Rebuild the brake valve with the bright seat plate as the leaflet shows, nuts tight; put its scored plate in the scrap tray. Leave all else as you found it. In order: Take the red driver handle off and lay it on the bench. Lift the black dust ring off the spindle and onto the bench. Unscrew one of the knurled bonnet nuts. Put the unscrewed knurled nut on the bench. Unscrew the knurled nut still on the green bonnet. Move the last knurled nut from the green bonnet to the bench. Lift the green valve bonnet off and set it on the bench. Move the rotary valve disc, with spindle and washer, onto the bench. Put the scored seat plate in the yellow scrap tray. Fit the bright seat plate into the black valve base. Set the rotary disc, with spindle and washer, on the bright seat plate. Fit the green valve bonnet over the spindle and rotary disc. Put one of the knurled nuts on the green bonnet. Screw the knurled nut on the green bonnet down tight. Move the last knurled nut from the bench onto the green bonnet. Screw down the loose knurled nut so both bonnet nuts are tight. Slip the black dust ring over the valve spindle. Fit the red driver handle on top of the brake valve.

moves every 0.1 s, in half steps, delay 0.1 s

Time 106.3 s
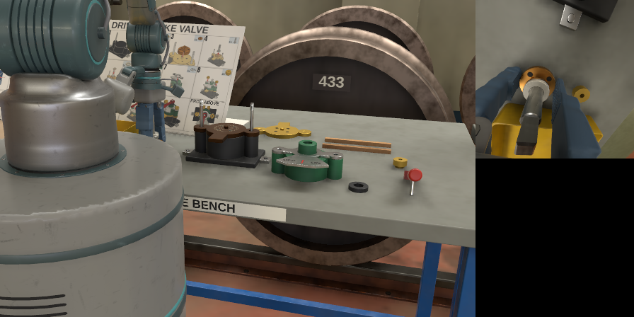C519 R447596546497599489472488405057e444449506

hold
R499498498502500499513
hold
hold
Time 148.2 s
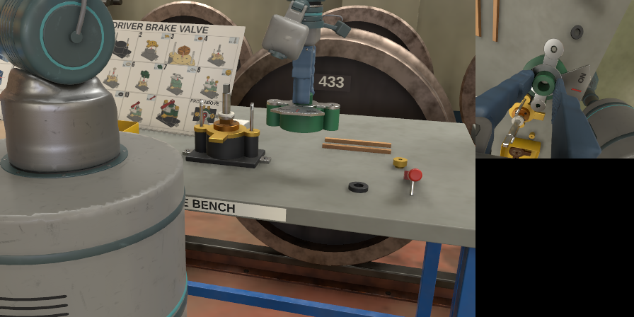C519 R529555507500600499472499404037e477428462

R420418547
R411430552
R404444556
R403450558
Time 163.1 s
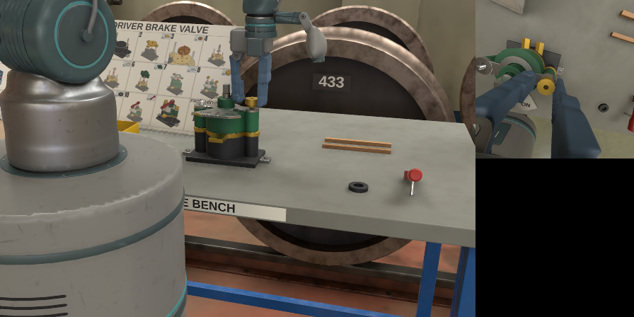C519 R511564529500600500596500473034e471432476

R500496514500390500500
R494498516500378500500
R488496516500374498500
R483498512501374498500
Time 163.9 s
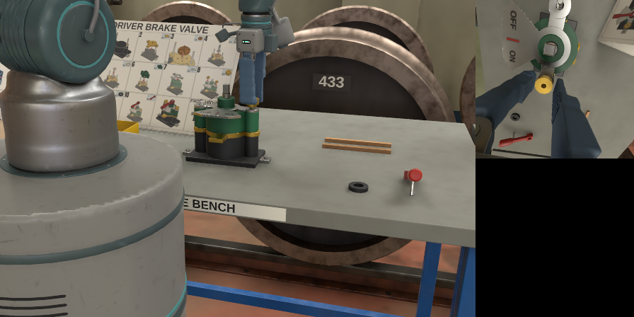C519 R508564535500600499525501597034e470433479

R478496493500376500500
R479496490500376500500
R482496486500376500500
R488498482500376500500
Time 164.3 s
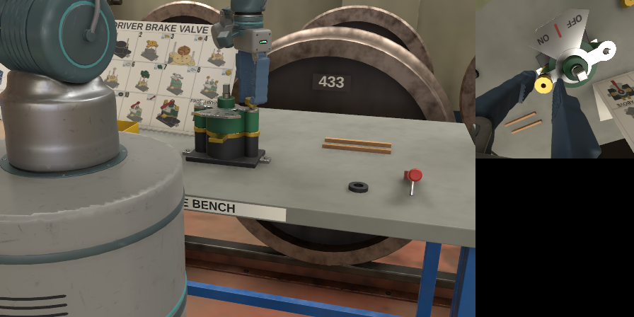C519 R504564534500600499442501581034e468432478

R491498481500376500500
R494498478498376501500
R498498480498376501500
R503498480500376500500
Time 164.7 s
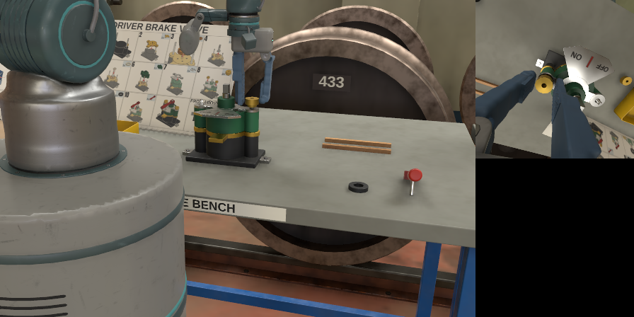C519 R503564531500600500400501507034e467430476

R505496480500376500500
R509496482500376500500
R512496486498374499500
R516498490499374499500
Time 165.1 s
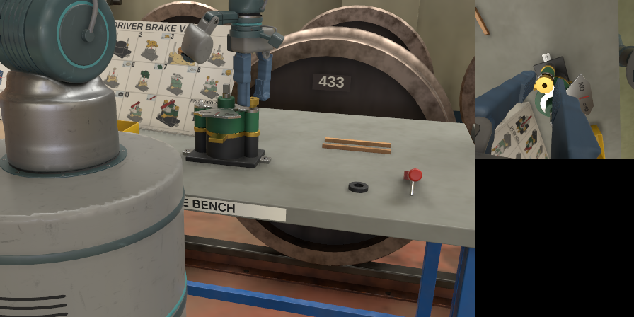C519 R504564527500600500430500428034e467429474

R517498494499376498500
R518498498499376498500
R516498502500380498500
R509498507500398498500
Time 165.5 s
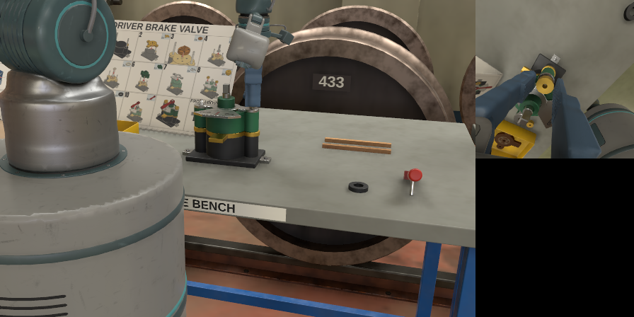C519 R507564526500600500500500400034e469430474

R504500508500422500482
R500500504500456500500
hold
hold
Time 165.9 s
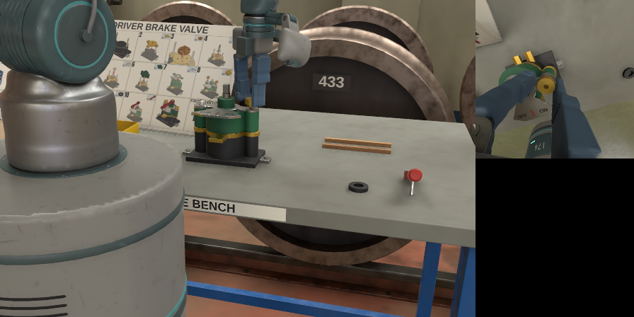C519 R510564527499600500563500422034e471431475

hold
hold
hold
hold
R494498498503526500500
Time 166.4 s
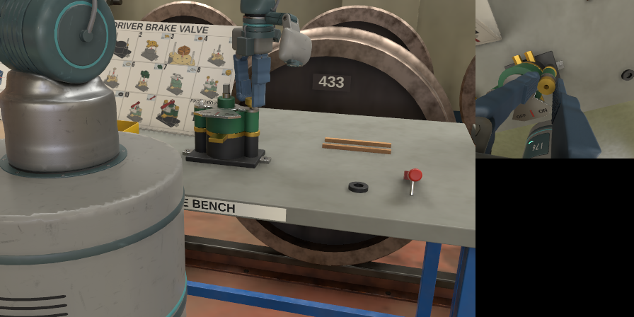C519 R510564527500600500563500423028e470431475

R493498497503556500500
R488498496502590501500
R484498496502612501500
R484498498502622501500
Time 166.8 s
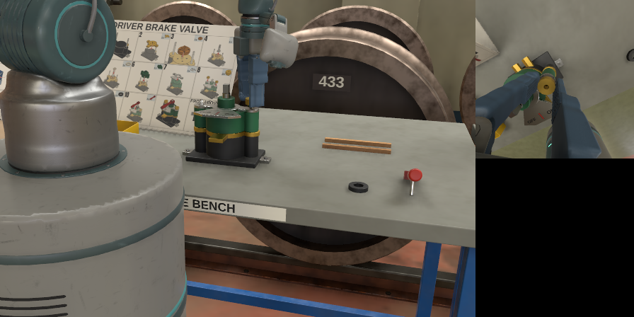C519 R509564527501600500542500409028e470430475

R482498502502624500500
R482498506502626502500
R484498509503626501500
R488498512503624501500
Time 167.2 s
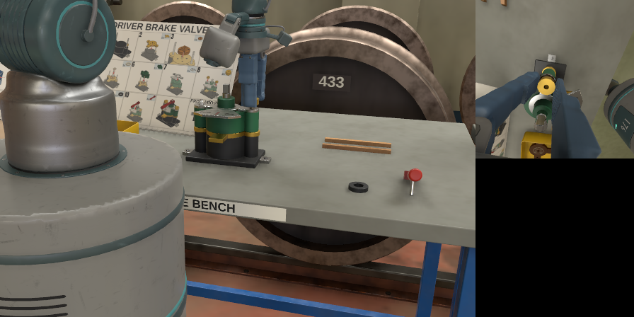C519 R506564527501600499450499414028e468430475

R491498514503624500500
R493498514504626501500
R496498516504626500500
R499498516502624498500
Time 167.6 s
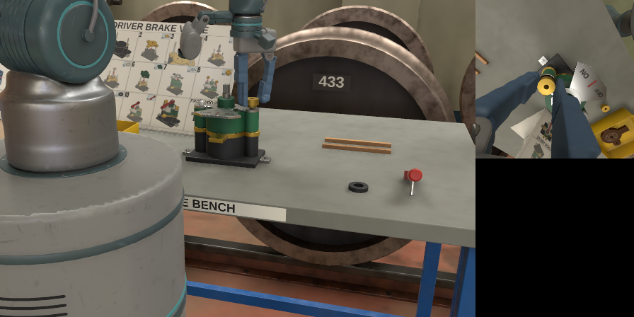C519 R504565529500600498401500483028e468431476

R503498514502624498500
R506498513501624498500
R508498511501624497500
R512498508502624499500
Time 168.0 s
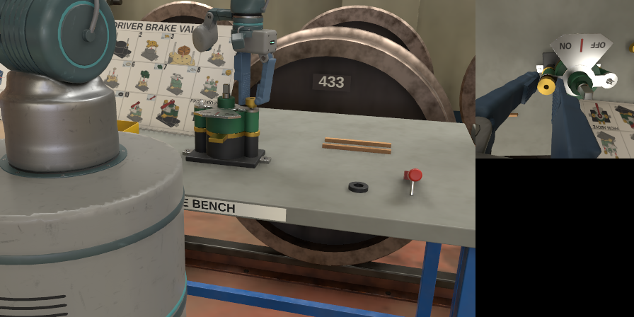C519 R504565532499600499424500565028e469432478

R514498505501624498500
R514498502501624498500
R515498499500624498500
R514498496500624498500
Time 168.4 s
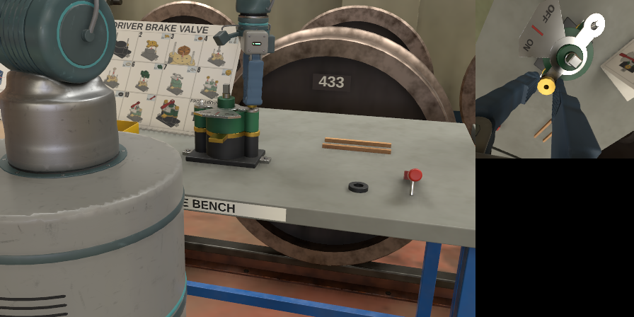C519 R507565534499600500502500600028e470433478

R512498491500624498500
R510498488499624498500
R507498487499624498500
R504498485498624499500
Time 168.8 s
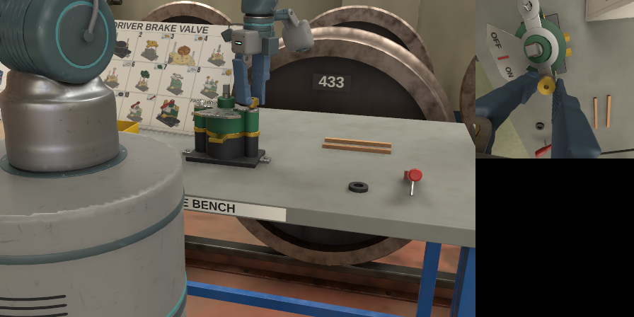C519 R510565532499600501578500563028e471433478

R501498485500622500500
R499498485500604500500
R496498490498578500510
R497498494498544500506
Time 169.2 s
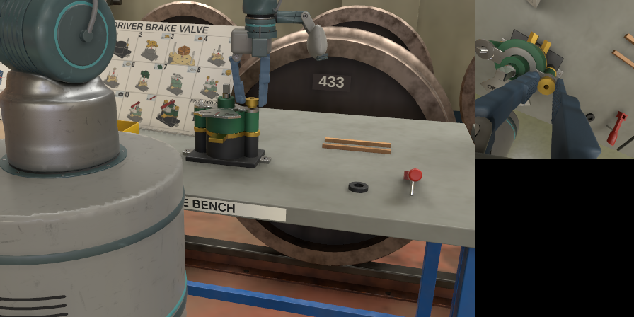C519 R511565530500600501599500486028e471432476

R497498497
hold
R497498497501494502500
R500496500500472500500
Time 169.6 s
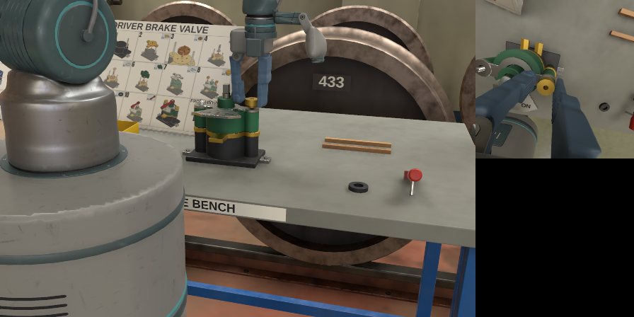C519 R511565529500600500594500466034e471432476

R503494503500444500500
R503494512500412500500
R500496514500390500500
R494498516500378500500
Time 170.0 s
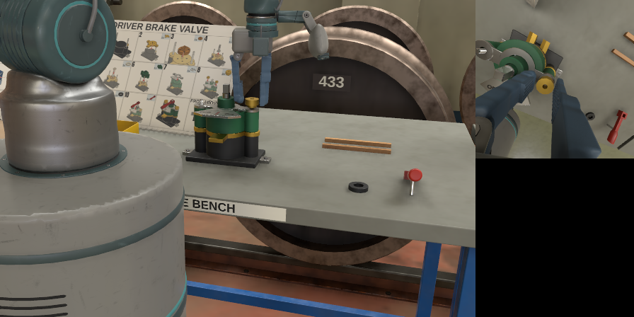C519 R511564530499600500600501501034e472432476

R489498514500376500500
R485498513500376500500
R483498509501376498500
R480496507502374499500
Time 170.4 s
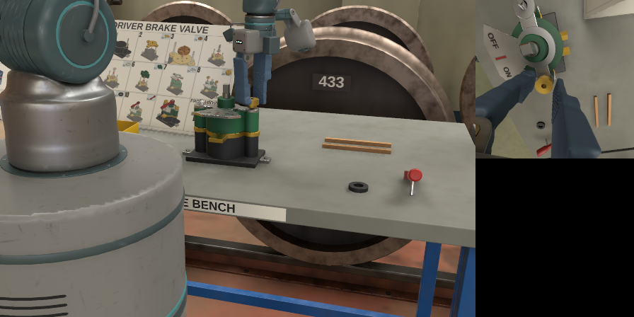C519 R510565534499600499564501577034e471433479

R479496502500376500500
R479496497501376502500
R480498493500376502500
R482498489500376500500
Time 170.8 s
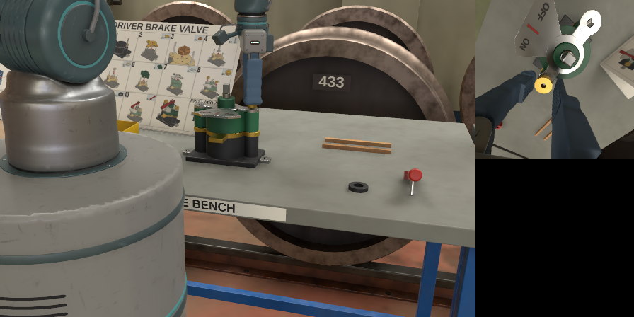C519 R506564535500600499482501598034e469433479

R482498486500376500500
R486498482500376500500
R491496481500376500500
R494496478500376500500
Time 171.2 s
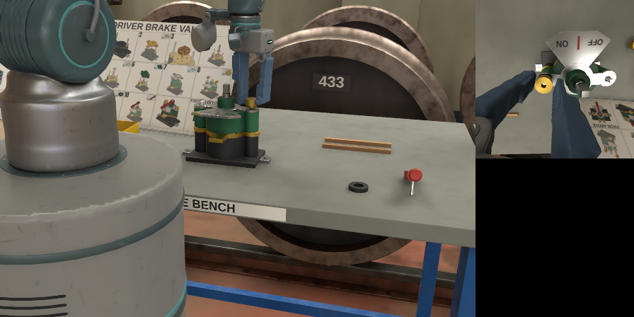C519 R503564533500600500413501549034e467431477

R498498480500376500500
R503498480498376500500
R507498481498376500500
R509496482498374499500
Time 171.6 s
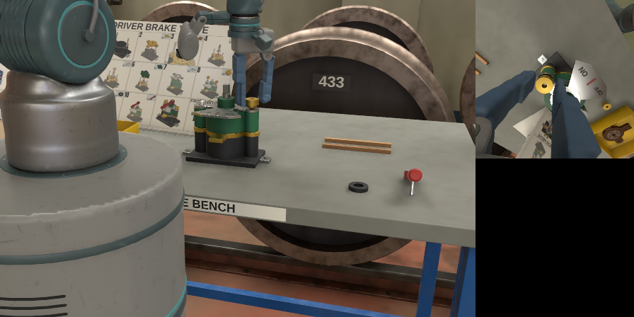C519 R503565529500600500403500475034e467430475

R513496484500374500500
R514496489500376500500
R517498494499376498500
R516500499499376498500
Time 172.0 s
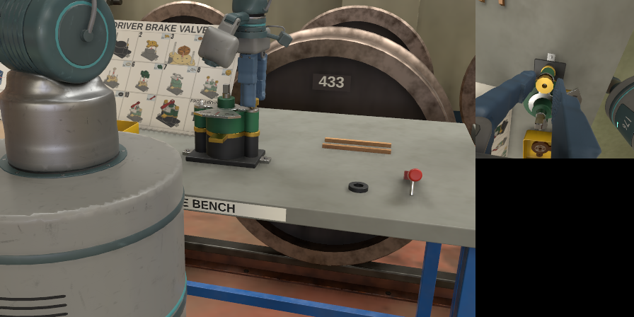C519 R506564526500600501468500405034e469429474

R515498504500380498500
R511498507500398498500
R506500508501422498482
R500500504500456500500
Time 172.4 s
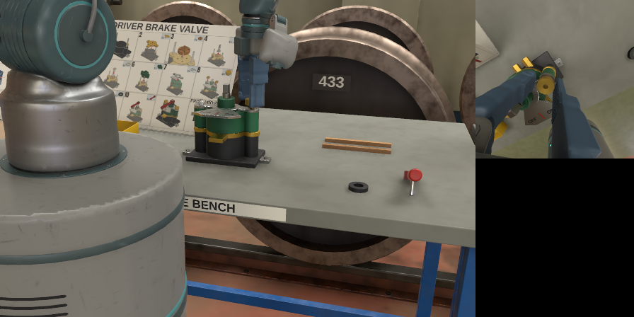C519 R509564527500600500547500412034e470430474

hold
R497498500501498498500
hold
hold
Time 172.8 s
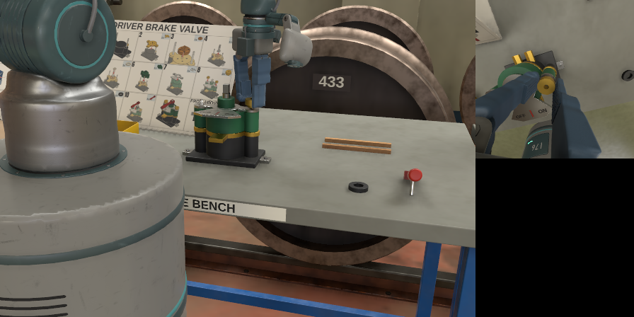C519 R510565527500600500564500423029e471431475

R494498498502528501500
R491498495502558501500
R488498496502592501500
R484498496502612501500
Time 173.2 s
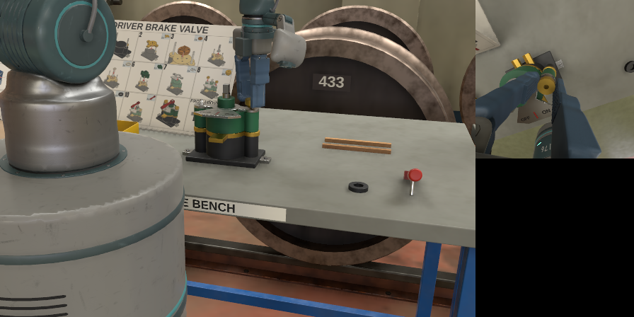C519 R509565527500600500549500413029e470431475

R483498500502624501500
R484498502502626500500
R484498505502626500500
R486498509503624501500
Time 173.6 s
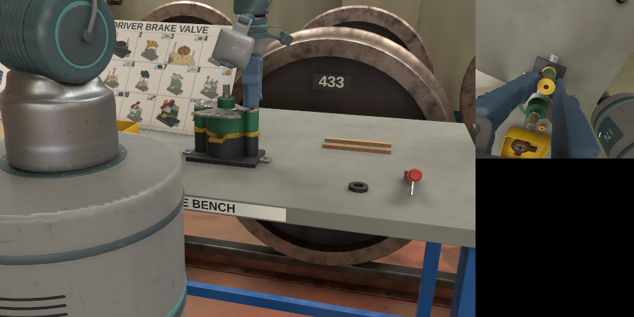C519 R506565527501600499470500405029e469430475

R488498512503624501500
R491498514503626500500
R494498515503626500500
R496498516504626500500
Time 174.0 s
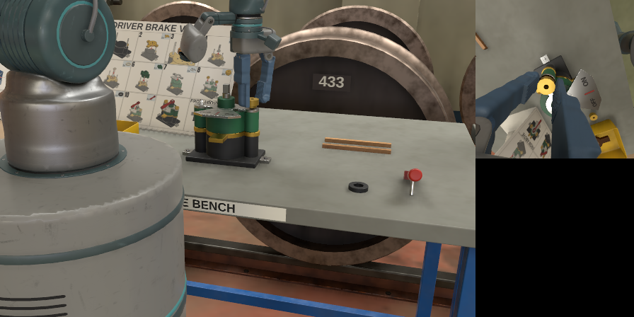C519 R504565529500600498407500462029e468430476

R499498516504626499500
R503498514502626498500
R508498512501624498500
R510498510501624497500
